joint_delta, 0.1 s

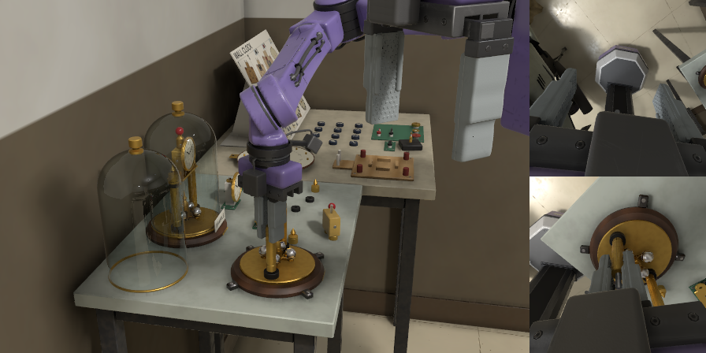R joints 81 69 80 111 -74 -88 47, 452 -308 106, 0 0 -100, 37 -93 0, 14. L joints 142 19 46 82 -9 -99 69, 532 125 414, 0 0 -100, 0 -100 0, 94. Torso joints 821. Base. Camera 836 472 551, -40 -84 -37, -90 44 -2

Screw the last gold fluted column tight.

R514499486502502502889486 L501501500501500500500500 B500500500
